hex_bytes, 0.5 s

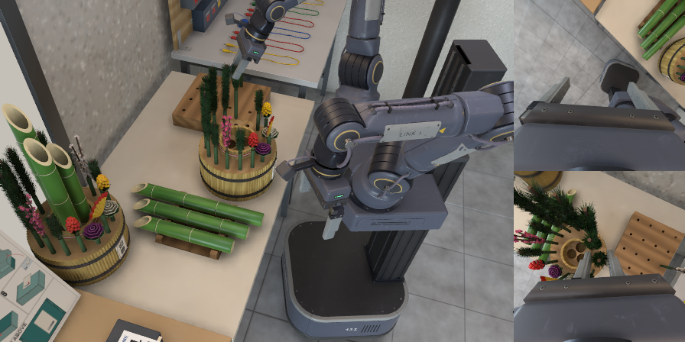R -38 798 1118, -43 90 -10, -23 0 97, 29. L 141 709 541, -3 100 -1, -31 0 95, 110. Base. Camera 1142, 2 74 67, 100 -3 0

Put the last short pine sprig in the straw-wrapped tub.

6E6808A57800800800C1B800800800800800800000800800800
